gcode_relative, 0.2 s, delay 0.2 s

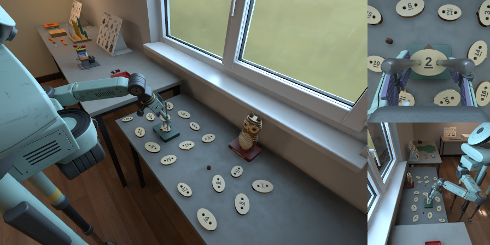R 643 117 113, 45 -7 -89, -16 -99 0, 68. Base. Camera 186 -438 697, 55 51 -66, 68 -73 1

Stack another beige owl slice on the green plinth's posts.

G91 G1 X-0.3 Y-0.3 Z-19.2 A0.4 B-0.2 C-0.1 S83.8
